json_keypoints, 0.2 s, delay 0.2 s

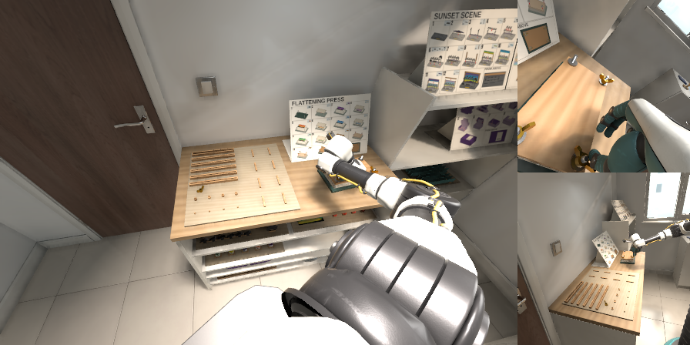R 243 -709 76, 1 0 -100, -53 -85 0, 28, tips 20 29 123, 24 71 126, 6 72 125, -10 40 66, -21 39 60. Base. Head -40 46. Camera 53 -60 707, 53 -44 -72, -64 -77 0
{"arm": {"points": [241.9, -708.5, 195.6, 255.5, -688.9, 75.6, 230.0, -729.2, 75.6], "thumb": [19.5, 29.0, 123.2], "index": [23.8, 71.3, 125.7], "middle": [6.5, 72.1, 125.3], "ring": [-9.9, 40.3, 65.8], "little": [-21.0, 38.7, 59.8]}, "base": [0.0, 0.0, 0.000], "head": [-0.698, 0.804]}

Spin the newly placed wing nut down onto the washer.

{"arm": {"points": [272.2, -702.4, 194.0, 287.7, -678.1, 74.2, 257.9, -725.8, 73.9], "thumb": [11.3, 20.0, 124.2], "ring": [-9.9, 41.0, 65.2], "little": [-20.6, 38.8, 59.9]}, "base": [-0.1, 0.0, 0.000]}
